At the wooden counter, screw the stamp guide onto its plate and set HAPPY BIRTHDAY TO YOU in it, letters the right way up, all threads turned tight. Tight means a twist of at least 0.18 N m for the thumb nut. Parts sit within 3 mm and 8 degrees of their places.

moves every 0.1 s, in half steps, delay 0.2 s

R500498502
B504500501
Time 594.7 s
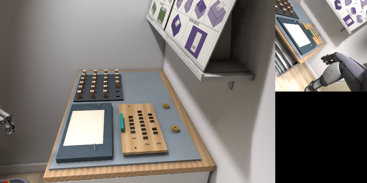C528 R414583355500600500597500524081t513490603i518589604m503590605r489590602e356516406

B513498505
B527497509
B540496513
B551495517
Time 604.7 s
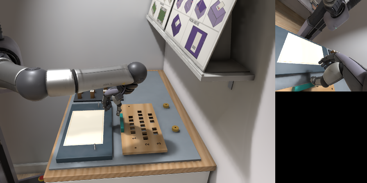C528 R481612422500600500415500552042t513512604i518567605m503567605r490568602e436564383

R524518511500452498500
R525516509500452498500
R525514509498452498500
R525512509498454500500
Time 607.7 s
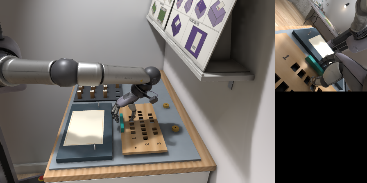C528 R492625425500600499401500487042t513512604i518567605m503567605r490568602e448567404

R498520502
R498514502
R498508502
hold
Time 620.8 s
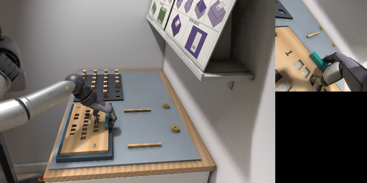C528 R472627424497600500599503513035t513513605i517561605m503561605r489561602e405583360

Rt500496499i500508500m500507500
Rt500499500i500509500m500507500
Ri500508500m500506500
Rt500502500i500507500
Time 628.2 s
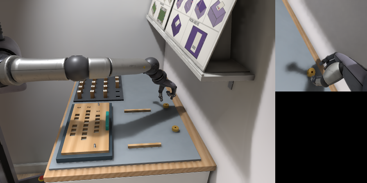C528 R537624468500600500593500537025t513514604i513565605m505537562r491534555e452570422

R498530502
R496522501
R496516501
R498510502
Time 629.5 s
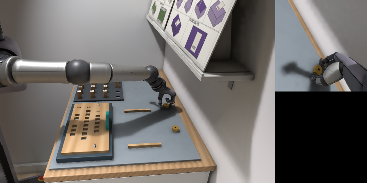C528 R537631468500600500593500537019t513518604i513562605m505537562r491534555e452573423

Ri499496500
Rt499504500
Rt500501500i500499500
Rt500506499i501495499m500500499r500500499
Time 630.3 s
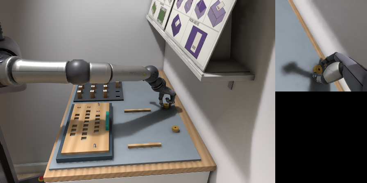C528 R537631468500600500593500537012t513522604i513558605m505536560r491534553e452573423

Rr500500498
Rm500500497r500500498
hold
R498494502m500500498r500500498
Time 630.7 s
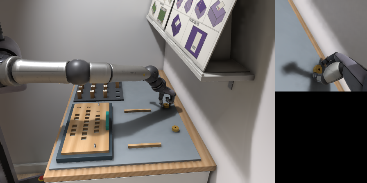C528 R537632468500600500593500537012t513523604i513558605m505537556r491534550e452573423

R498480502m500500498e501500496
R498462502
R496436499m500501498r500501498
R494418497500498500500
R485424485500494500500
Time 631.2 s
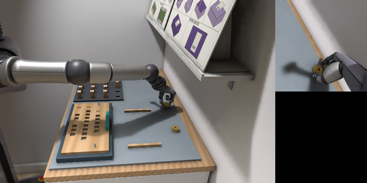C528 R537627468500600500593500537012t513523604i513558605m505537554r491534548e452572422

R470446468500488500500
R449470445500478500500
R435486426500472500500
R421494413500466500500e456500367
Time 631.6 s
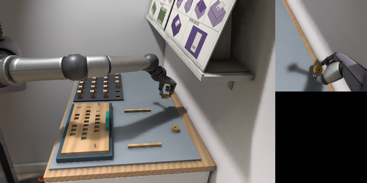C528 R533616463500600500590500543012t513523604i513558605m505538553r491535547e450565412

R416498408500464500500e449512372
R412496406500462500500e440518378
R412498406500462502500e432522389
R412498406500462502500
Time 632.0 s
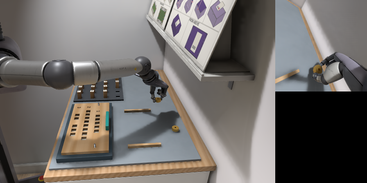C528 R520616448501600500580500560012t513523604i513558605m505538553r491535547e442566390

R412498406500462502500
R413498404500462500500
R413498404500462500500
R413498404500462502500
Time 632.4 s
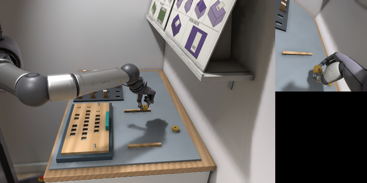C528 R506616432501600500564500576012t513523604i513558605m505538553r491535547e429570374

R415498404500462502500
R414498406500462502500
R415498404500462502500
R415498404500462502500
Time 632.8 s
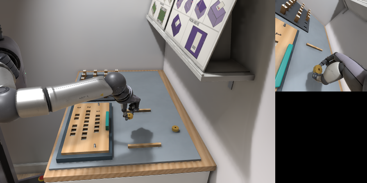C528 R491616415501600500546500589012t513523604i513558605m505538553r491535547e415575364

R415500404500464502500
R419500411500466500500
R428502419500468500500
R445506438500474502500
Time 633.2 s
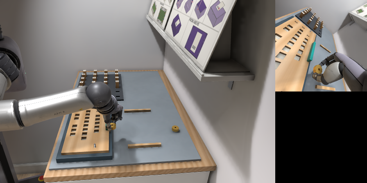C528 R477616399501600500526500596012t513523604i513558605m505538553r491535547e402581359

R463508458500482502500
R480508478
hold
hold
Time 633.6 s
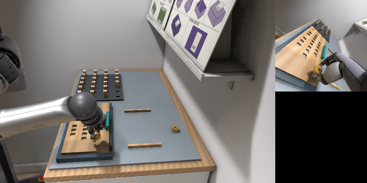C528 R469617390500600500514500599012t513523604i513558605m505538553r491535547e396583358

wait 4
R502498502
hold
R502500502
hold
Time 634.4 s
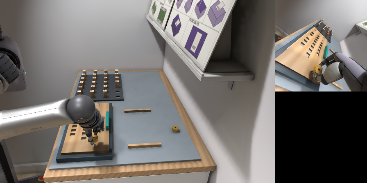C528 R469618390500600500514500599012t513523604i513558605m505538553r491535547e396583358

hold
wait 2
R500502502
R498506502
R498510500
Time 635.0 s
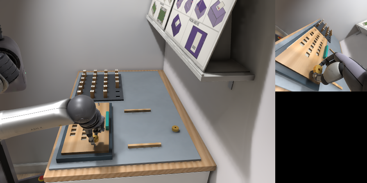C528 R469618390500600500514500599012t513523604i513558605m505538553r491535547e396583358

R498512500
R500512502
R500512502
R500512502
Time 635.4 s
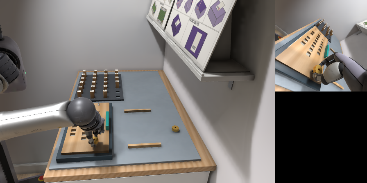C528 R469620389500600500514500599012t513523604i513558605m505538553r491535547e396584358

R500510502
R500510502
R500510502
hold
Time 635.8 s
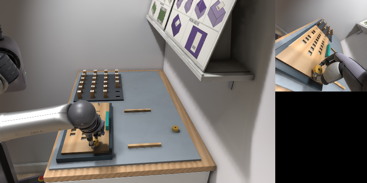C528 R469622389500600500514500599012t513523604i513558605m505538553r491535547e396584358

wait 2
Rt500508498i502491498r500501500
Rt500503499i501497499
Rt500499500i500501500r500499500
Rt500498500i499502500r500499500
Rt500497500i499503500
Rt500496500i500504500
Rt500491500i500507500m500499504r500499503
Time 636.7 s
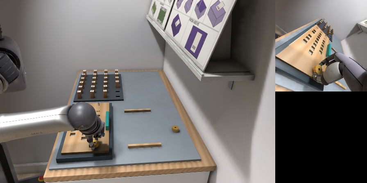C528 R469623389500600500514500599016t513521604i512561605m505538553r491535547e395584358

Ri500505500m500500505r500499505
Rm500500505r500500506
Rm500500505r500500505
Rm500500504
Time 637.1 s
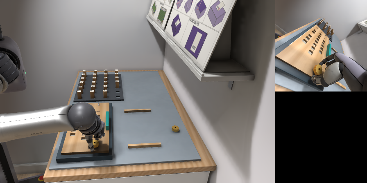C528 R469623389500600500514500599027t513513604i512567605m505537557r492534552e395584358

R496498501m500500503
R490498498m500500502r500500501
R487498493
R488500488
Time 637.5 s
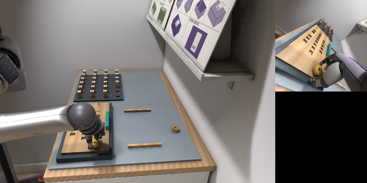C528 R468623389500600500514500599027t513512604i512567605m505537562r492534555e395584358

R497500485
R509498487
R519498487
R523498486
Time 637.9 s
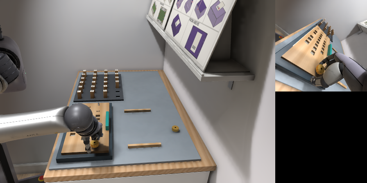C528 R467623387500600500514500599029t513512604i512569605m505537562r492534555e394584357

R522500480i500496500
R517500477i500493500
R507500473
R497500473i501490500
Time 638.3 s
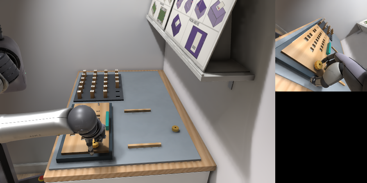C528 R471623384500600500514500599030t513512604i512573605m505537562r492534555e397583358

R487500475
R476500479i503489500
R470498488i502494500
R465498499
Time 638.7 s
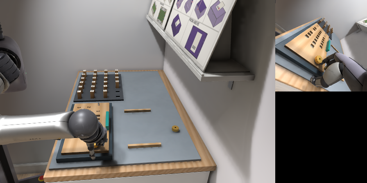C528 R470623380500600500515500599027t513512604i511566605m505537562r492534555e396584358

R469498510i501501501
R476500518i501503501
R485500524i501504501
R494500529i500505500
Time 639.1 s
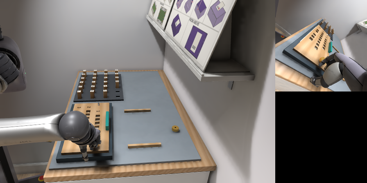C528 R465623380500600500514500599024t513512604i513561605m505537562r492534555e391585357

R505500529i499506500
R513500529i499508500
R522500525i498510500
R531498516i498511500
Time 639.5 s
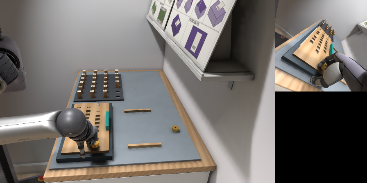C528 R464623384500600500514500599024t513512604i515561605m505537562r492534555e391585357

R536498505i497510500
R536500495i496504499
R525500485i497499500
R516498481i498496500
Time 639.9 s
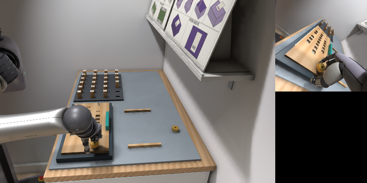C528 R469623386500600500514500599031t513512604i513574605m505537562r492534555e396584358

R505498476i500495500
R497500475i501494500
R488500477i502493500
R479500480i502491501
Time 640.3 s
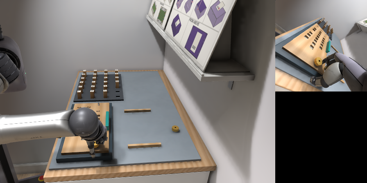C528 R471623382500600500514500599031t513512604i510574605m505537562r492534555e397583358

R470500486i503489501
R464498497
R460500508i503492500
R468498520i502499500
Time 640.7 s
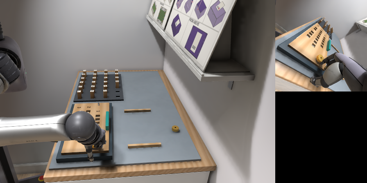C528 R470623379500600500515500599027t513512604i511566605m505537562r492534555e394584357

R483500527i501502500
R494500529i500504500
R505500527i500505500
R513500529i499508500
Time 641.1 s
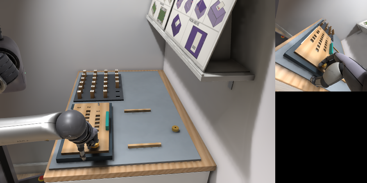C528 R464623382500600500514500599024t513512604i514560605m505537562r492534555e390585357

R522500525i499510500
R529500518i498511500
R537498507i498512501
R538500495i497506500
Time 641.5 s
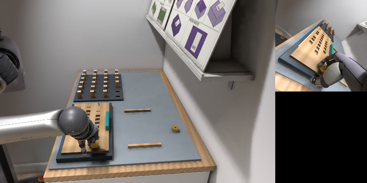C528 R465623385500600500513500599025t513512604i516563605m505537562r492534555e393585357

R527500485i497500500
R516498479i497497500
R505498476i498495500
R497498475i499494500
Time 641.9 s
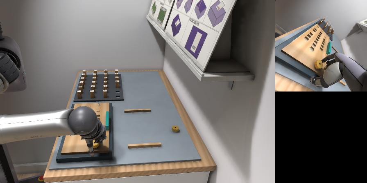C528 R471624385500600500514500599031t513512604i512574605m505537562r492534555e397583358

R488500477i501493500
R479500480i502491500
R470500486i502490500
R462500497i503489500
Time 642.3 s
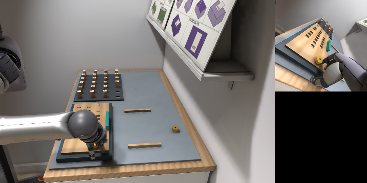C528 R471624380501600500515500599031t513512604i510573605m505537562r492534555e396583358

R462500509
R470500521i502499501
R483500527i501503501
R492500529i500504501
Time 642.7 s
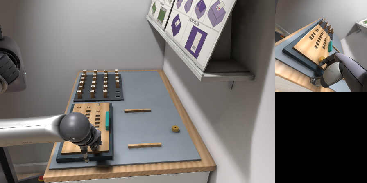C528 R465624380500600500515500599024t513512604i513560605m505537562r492534555e392585357

R503500529i500507501
R513500529i499509501
R524500525i499510500
R531500518i498511500
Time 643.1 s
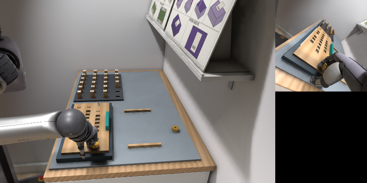C528 R464624384500600500514500599024t513512604i515560605m505537562r492534555e391585357

R535500507i498511500
R538500495i497505500
R527500485i497500500
R516498479i497497499
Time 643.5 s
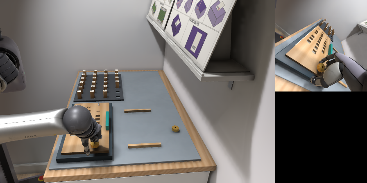C528 R468624386500600500513500599031t513512604i514573606m505537562r492534555e396584358

R505498476i498495499
R497498475i499494500
R488498477i501493500
R479498480i502491500
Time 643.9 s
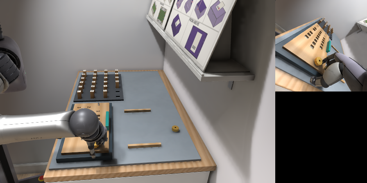C528 R471624382500600500514500599031t513512604i510574605m505537562r492534555e397583358

R470500488i502490500
R462500497i502489500
R462500509i502494500
R470500519i502499501
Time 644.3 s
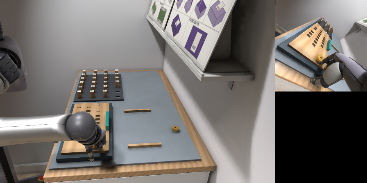C528 R469624379500600500515500599027t513512604i511565605m505537562r492534555e394584357

R483500527i501503501
R492500529i501504501
R502500531i500507501
R513500529i499509501
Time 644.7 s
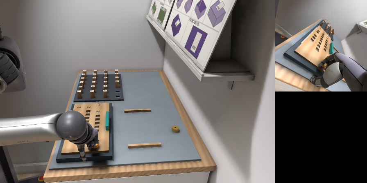C528 R464624382500600500514500599023t513512604i514559605m505537562r492534555e391585357

R524500525i499510501
R529500518i498511500
R529500510i498512500
Ri497507499
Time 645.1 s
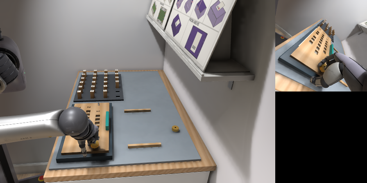C528 R465624385500600500513500599025t513512604i516562606m505537562r492534555e393584357

R510500502i497501499
Ri497498499
Ri498496500
Ri499495500
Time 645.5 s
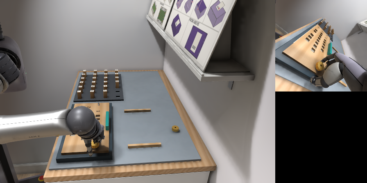C528 R468624386500600500514500599031t513512604i512573605m505537562r492534555e395584358

R504500499i500495500
R511500494i500494500
R517500487i501493500
R516500481i501492501
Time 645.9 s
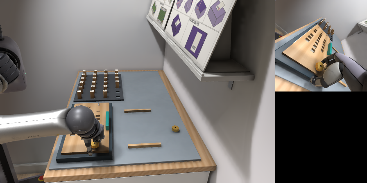C528 R469624386500600500514500599030t513512604i511572605m505537562r492534555e395584358

R511500476i501491501
R501500472i501490500
R491500474i502490500
R480500476i503490500
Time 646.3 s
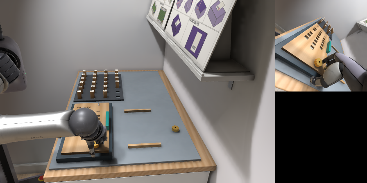C528 R471624383500600500514500599030t513512604i510571606m505537562r492534555e397583358

R472498484i502494500
R469498494
R468498506i502499500
R473500515i501502500
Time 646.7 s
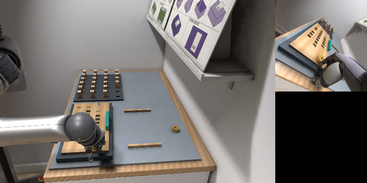C528 R468624379500600500515500599025t513512604i513561605m505537562r492534555e394584357

R479500522i501504500
R488502528i500506500
R498500530i500508500
R508500530i499509500
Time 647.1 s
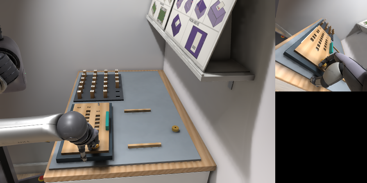C528 R464624381500600500514500599024t513512604i514560605m505537562r492534555e390585357

R517500526i499510500
R526500521i498510500
R531500516
R536500513i497505500
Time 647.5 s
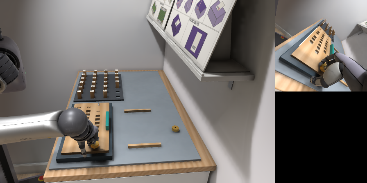C528 R465624386500600500514500599028t513512604i515567605m505537562r492534555e392585357

R526500515
R506500522i499497500
R492498523i500495500
R491498517
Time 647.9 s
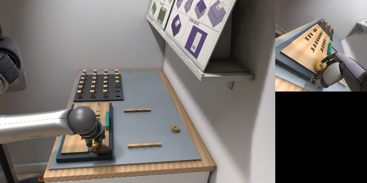C528 R470624387500600500514500599030t513512604i512572605m505537562r492534555e396583358

hold
hold
hold
R499498504500522500500i500499500
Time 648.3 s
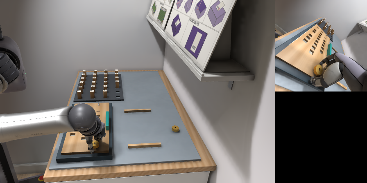C528 R469624390500600500514500599028t513512604i512568605m505537562r492534555e395584358

R501498506500540500500t500505500i500495500m500500499r500500499
R501498504500538500500t500503500i500497500m500500501r500499500
R499498504500522500500t500503500i500497500m500499500r500499500
Rt500506499i501493499m500500499r500500499
